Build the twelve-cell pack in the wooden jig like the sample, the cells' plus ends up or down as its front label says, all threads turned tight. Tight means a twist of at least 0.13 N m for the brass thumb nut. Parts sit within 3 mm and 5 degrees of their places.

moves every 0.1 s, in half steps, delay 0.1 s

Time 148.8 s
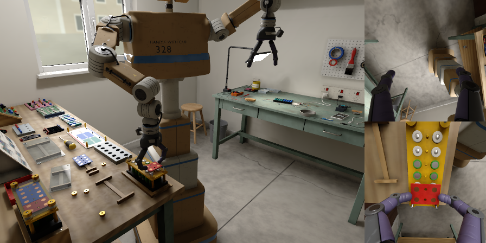C522 R473624440500600500572500569050t500466633i500533634e430527458 L591535507500600500409500459126t500575646i500426647e606460559

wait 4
R496498502
hold
R496496502
R496496502
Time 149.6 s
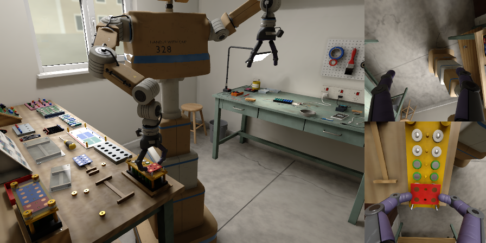C522 R473625441500600500572500569050t500466633i500533634e430527459 L591535507500600500409500459126t500575646i500426647e606460559

hold
hold
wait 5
R499502502
R499508502
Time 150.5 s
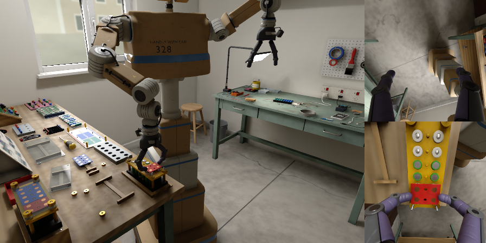C522 R472625440500600500572500569050t500466633i500533634e430527459 L591535507500600500409500459126t500575646i500426647e606460559

R499508502503500499500
R497504501
R497500501
hold
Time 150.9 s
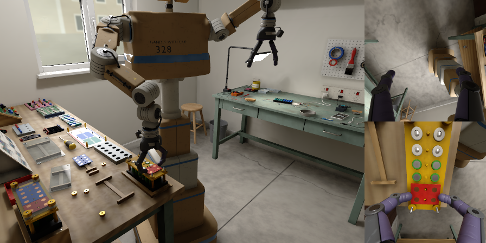C522 R473627440500600502572499570050t500466633i500533634e431528459 L591535507500600500409500459126t500575646i500426647e606460559

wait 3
Rt500503499i500494498
R499498502498498499500t500499500i500499500
Rt500499501i500501502
R498494503500502500500t500500501
R498478503t500499501i500501501
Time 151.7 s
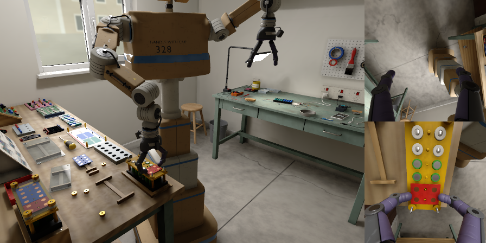C522 R473627440501600501571499570050t500466633i500533634e431528459 L591535507500600500409500459126t500575646i500426647e606460559

R498462503t500499501i500501500
R496456502
R499460502i500501500
R499476502t500499500
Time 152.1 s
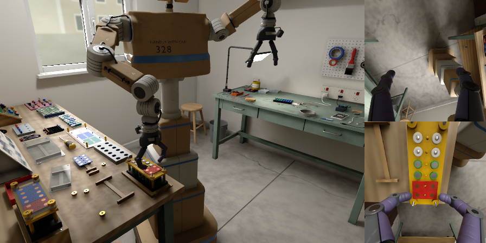C522 R472621440501600501572499569053t500465635i500534635e429525458 L591535507500600500409500459126t500575646i500426647e606460559

hold
hold
hold
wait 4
R486480508e490486494
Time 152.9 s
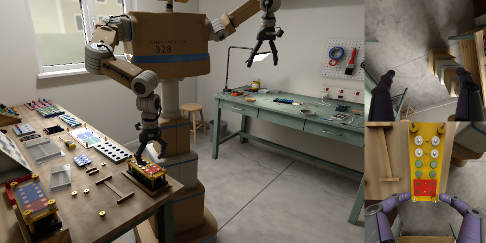C522 R473618440501600501572499569054t500464635i500535635e428524457 L591535507500600500409500459126t500575646i500426647e606460559

R469466516e466476490
R439474530
R411490544
R399498548
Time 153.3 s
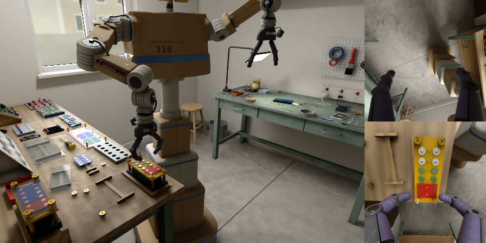C522 R466614444501600501572499569054t500464635i500535635e419521456 L591535507500600500409500459126t500575646i500426647e606460559

R397498548
R401498549
R403498550
R401498549
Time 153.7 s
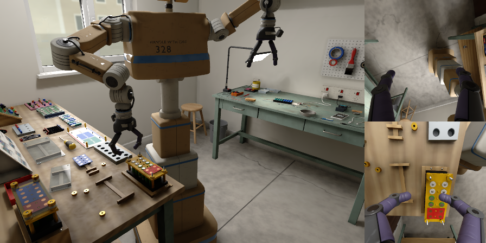C522 R444614454501600500572499569054t500464635i500535635e397520460 L590535507500600500409500459126t500575646i500426647e606460559

R401498549499500502500
R402498547
R401498549
R403498550
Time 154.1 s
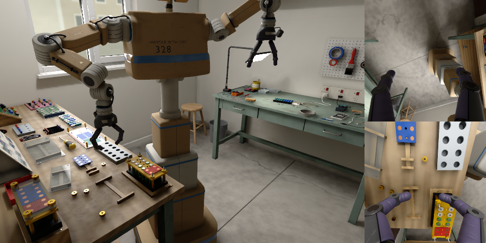C522 R423614464500600500572500569054t500464635i500535635e377517471 L590535507500600500409500459126t500575646i500426647e606460558

R403498550
R404498548
R405498547
R415508541500502500500
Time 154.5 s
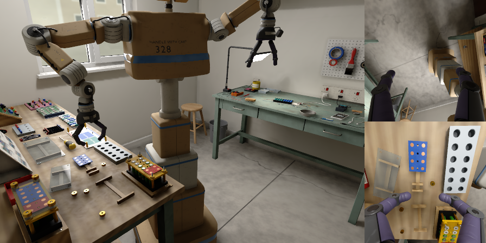C522 R404614473500600500572500569054t500464635i500535635e361509487 L590535507500600500409500459126t500575646i500426647e606460558

R431522535
R454538525
R474550515
R490552508
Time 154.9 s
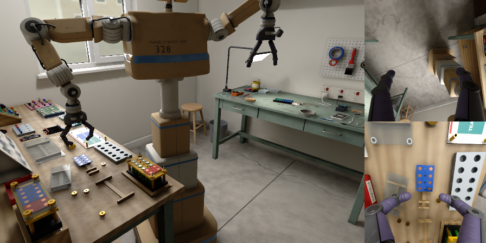C522 R386619481500600500573500569054t500464635i500535635e356504495 L590535507500600500409500459126t500575646i500426647e606460558

R500542504
R502524504
hold
hold
